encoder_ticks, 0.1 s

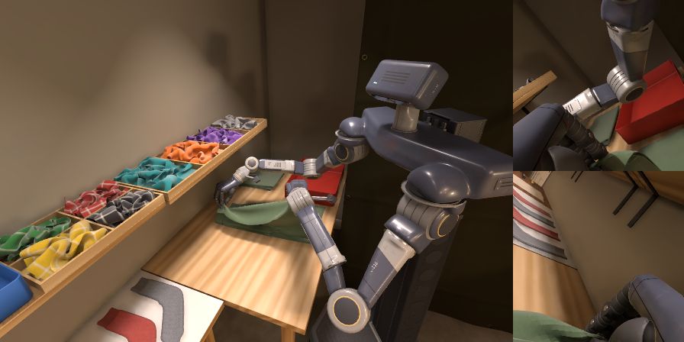R joints 65 52 -65 72 87 -49 -47, 617 -337 123, 36 20 -91, 80 44 42, 0, tips 14 36 125, 22 51 126, 2 52 127, -12 47 121, -28 49 109. L joints 17 50 -68 108 84 -58 -29, 294 -156 233, -10 -49 -87, 17 85 -50, 0, tips 15 -38 125, 21 -54 127, 1 -53 126, -13 -48 122, -27 -49 109. Torso joints 561. Base. Camera 525 676 801, -7 -89 -46, -99 11 -6
2792,2644,1311,2869,3038,1496,1511,0,14,36,125,22,51,126,2,52,127,-12,47,121,-28,49,109,2241,2618,1275,3282,3002,1392,1722,0,15,-38,125,21,-54,127,1,-53,126,-13,-48,122,-27,-49,109,561,0,0,2048

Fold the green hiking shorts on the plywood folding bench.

2777,2635,1304,2874,3012,1526,1537,0,22,84,97,18,24,112,6,35,117,-12,48,121,-28,50,109,2301,2606,1272,3282,3045,1363,1671,0,22,-85,97,19,-25,112,5,-40,119,-13,-47,122,-27,-49,109,562,0,0,2048
